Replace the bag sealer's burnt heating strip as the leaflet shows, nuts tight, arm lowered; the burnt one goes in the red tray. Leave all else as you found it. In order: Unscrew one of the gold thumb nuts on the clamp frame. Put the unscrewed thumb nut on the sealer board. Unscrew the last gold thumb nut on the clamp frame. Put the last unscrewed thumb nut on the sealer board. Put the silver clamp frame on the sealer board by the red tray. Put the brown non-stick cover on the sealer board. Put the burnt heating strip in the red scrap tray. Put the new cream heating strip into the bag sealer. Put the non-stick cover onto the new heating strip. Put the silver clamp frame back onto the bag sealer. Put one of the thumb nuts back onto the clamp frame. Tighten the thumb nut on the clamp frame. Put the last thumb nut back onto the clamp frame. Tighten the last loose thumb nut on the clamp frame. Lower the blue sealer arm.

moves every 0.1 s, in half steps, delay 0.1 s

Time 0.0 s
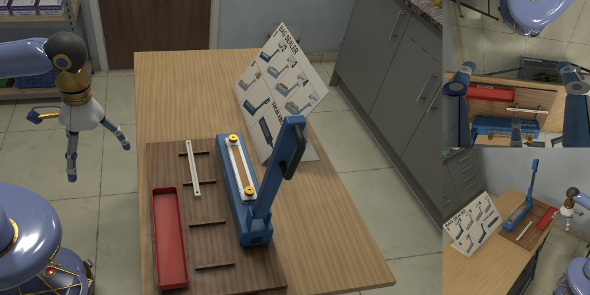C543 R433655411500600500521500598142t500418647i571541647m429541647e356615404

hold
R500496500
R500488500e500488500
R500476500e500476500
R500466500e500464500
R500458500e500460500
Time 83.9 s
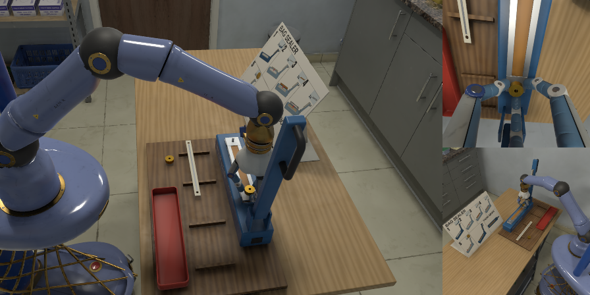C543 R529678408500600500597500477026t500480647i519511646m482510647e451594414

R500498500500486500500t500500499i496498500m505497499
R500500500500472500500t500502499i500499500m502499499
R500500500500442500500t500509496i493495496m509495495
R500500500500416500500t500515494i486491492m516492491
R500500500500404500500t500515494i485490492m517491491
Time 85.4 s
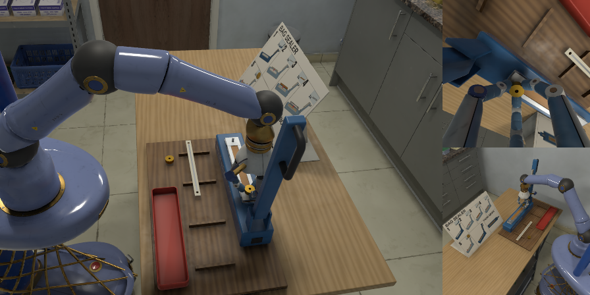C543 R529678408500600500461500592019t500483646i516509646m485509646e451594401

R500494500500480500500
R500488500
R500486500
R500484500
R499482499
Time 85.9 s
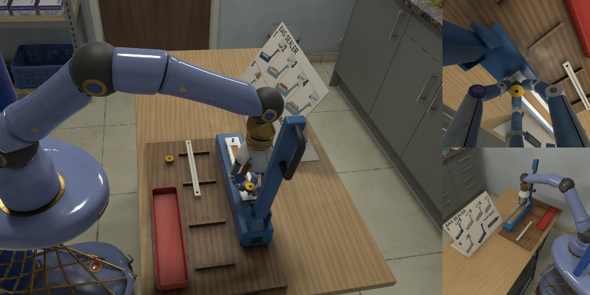C543 R529676408500600500446500584019t500483646i516509646m485509646e451594400

R499482499
R500486500t500516492i480490489m519486488
R501488501
R500492500
hold
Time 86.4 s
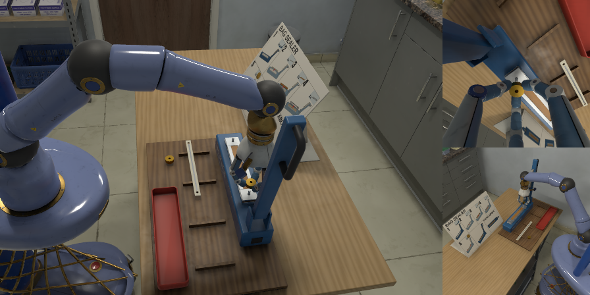C543 R529672408500600500446500584019t500483646i515510646m485509646e450593400

R500498500
R500498500
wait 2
R487500507500512500500
R472502515500528500500i481488489m520488488
R450502526500550500500
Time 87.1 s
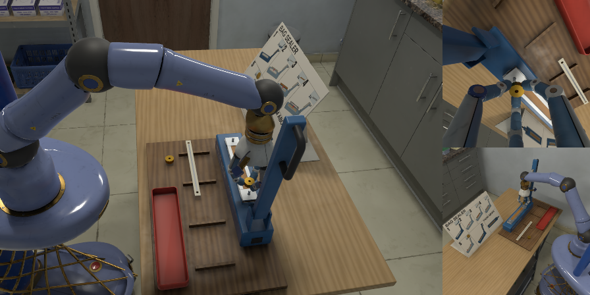C543 R527672409500600500451500587019t500483646i515510646m485508646e449592400

R431504537499570501500
R419508544499584501500
R415516548500590500500
R416526547501590501500
R417536545500590503500
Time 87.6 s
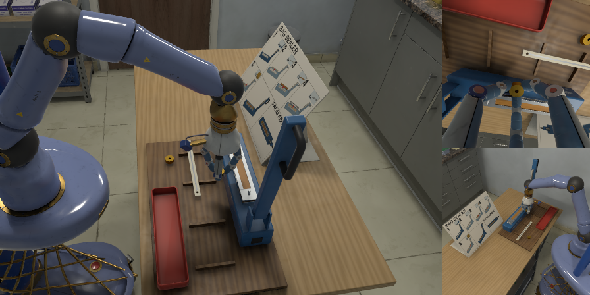C543 R508675420501600500521500598019t500483646i516509646m485509646e435580408

R420542542500592503500
R420544542500592503500
R423544542500590503500
R427542541500586500500
R441538532500570500500
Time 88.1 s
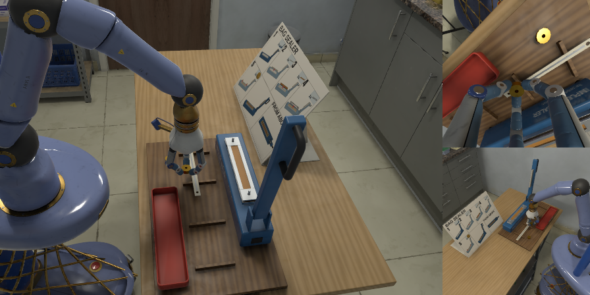C543 R486687432500600500588500548019t500483646i516509646m485509646e425575415

R458532521501550501500
R478530512501528501500
R490528504
R497524500
R500520500
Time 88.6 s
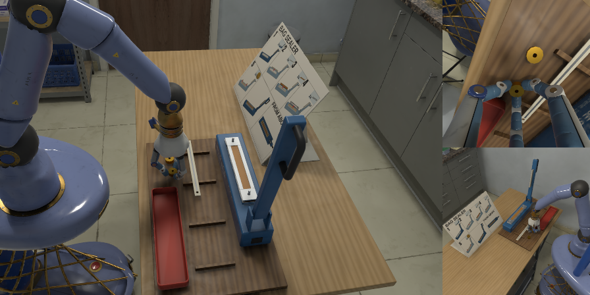C543 R478696436500600500598500518019t500483646i516509646m485509646e424575419

R500512500
hold
Ri480489488m519486488
hold
Rt500512495i485491492m515490492
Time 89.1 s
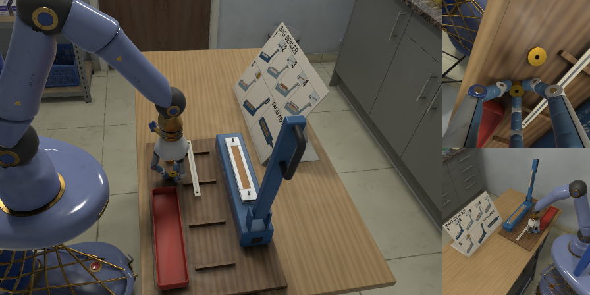C543 R478698436500600500598500518019t500483646i516510646m485509646e426576420

Rt500504499i495497498m506497498
R500498500t500499500i501500500m500501500
Ri501501500m499501500
Rt500499499i501501499m499501499
Rt500498499i502501499m498501499
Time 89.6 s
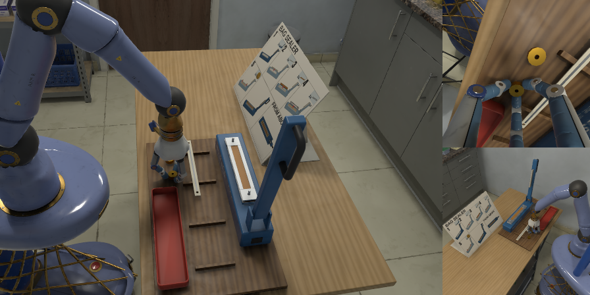C543 R478698436500600500598500518024t500481647i518511646m483510647e426576419

Rt500494500i505502500m495503500
Rt500489500i510505501m490505500
Rt500485500i513507501m487507500
Rt500486500i513508500m487507500
Ri508505500
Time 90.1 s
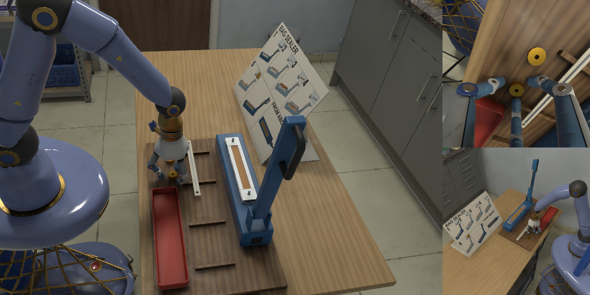C543 R478698436500600500598500518049t500467647i529516647m472516647e426576419

hold
Rt500498500m496503500
hold
Rm497503500
Rm497503500
R501496499m497504500
R501486499
R503476500m497504501
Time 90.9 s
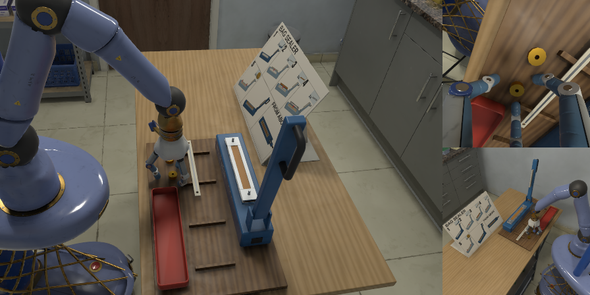C543 R478698436500600500598500518063t500460647i534520647m466519646e425576419

R514464500
R530452498m501499500
R555448498
R579448496m502498500
R592450494
